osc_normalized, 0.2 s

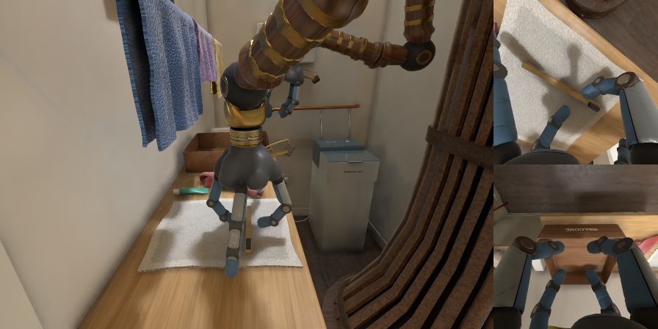R 447 -323 1050, 31 0 -95, 67 71 21, 62, tips 0 -41 179, 41 0 179, 0 41 179, -41 0 179. L 547 189 892, 0 1 -100, -98 18 0, 35, tips 0 27 163, 146 0 157, 0 -27 163, -146 0 158. Base. Camera 534 632 1202, 3 -93 -36, -100 -2 -3

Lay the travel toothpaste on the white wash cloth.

[0.000, 0.000, 0.000, 0.000, 0.000, 0.000, 0.36, 0.000, 0.000, 0.000, 0.000, 0.000, 0.000, 0.000, 0.000, 0.000, 0.000, 0.000, 0.000, -0.013, 0.011, 0.077, -0.003, -0.001, -0.033, 0.61, 0.000, 0.008, 0.000, 0.000, 0.000, 0.000, 0.000, -0.006, 0.000, 0.000, 0.000, 0.000, 0.000, 0.000, 0.000]
